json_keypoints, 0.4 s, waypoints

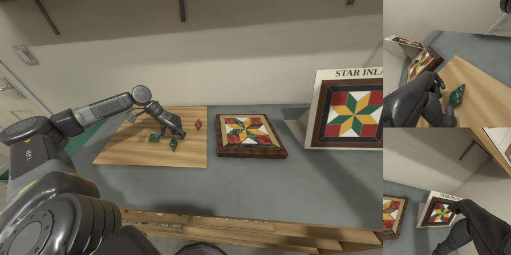R 600 -116 1228, -1 0 -100, 100 0 -1, 96, tips 15 -12 123, 21 106 124, 4 106 125, -13 107 122, -28 104 102. L 391 377 881, 0 0 -100, -33 94 0, 27, tips 16 -18 106, 16 -76 108, 7 -43 74, -10 -41 66, -21 -39 60. Base. Head 36 35. Camera 134 54 1291, 58 48 -66, 58 -81 -8
{"right": {"points": [600.3, -115.7, 1348.3, 541.7, -116.0, 1228.6, 657.7, -115.9, 1228.0], "thumb": [14.9, -12.1, 123.1], "index": [21.1, 105.6, 124.2], "middle": [3.9, 106.3, 125.3], "ring": [-12.5, 106.7, 121.6], "little": [-28.1, 104.4, 102.2]}, "left": {"points": [390.3, 377.4, 1001.0, 382.9, 399.3, 880.9, 398.3, 354.9, 881.1], "thumb": [16.2, -17.6, 106.4], "index": [16.3, -76.1, 107.6], "middle": [6.6, -43.2, 73.7], "ring": [-10.1, -40.6, 66.1], "little": [-21.5, -38.7, 59.6]}, "base": [0.0, 0.0, 0.000], "head": [0.627, 0.610]}

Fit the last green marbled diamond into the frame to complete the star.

{"right": {"points": [600.0, -115.5, 1348.7, 541.3, -115.7, 1229.1, 657.3, -115.7, 1228.4]}, "left": {"points": [384.5, 374.9, 994.1, 376.6, 396.8, 874.1, 392.6, 352.2, 874.2], "thumb": [16.0, -17.1, 106.4], "index": [16.3, -76.4, 107.7], "middle": [6.6, -43.6, 73.3], "ring": [-10.1, -40.6, 66.2], "little": [-21.2, -38.7, 59.7]}, "base": [0.0, 0.1, 0.000]}
